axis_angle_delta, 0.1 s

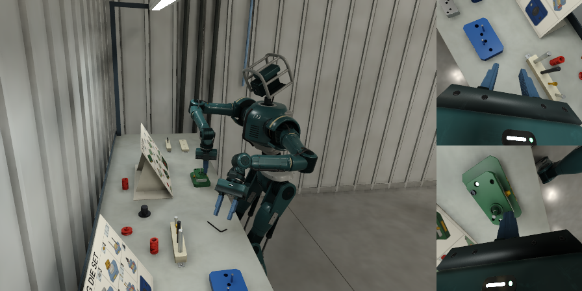R 395 44 78, 0 1 -100, -93 37 0, 0. L 541 613 179, 49 41 -77, 63 -78 -2, 44. Base. Camera 968 1523 817, -37 -86 -35, -92 38 6

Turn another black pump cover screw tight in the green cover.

right position: 0.0 0.0 -0.7; rotation: 0.00 0.00 -1.00 3.0
base: 0.0 0.0 0.0
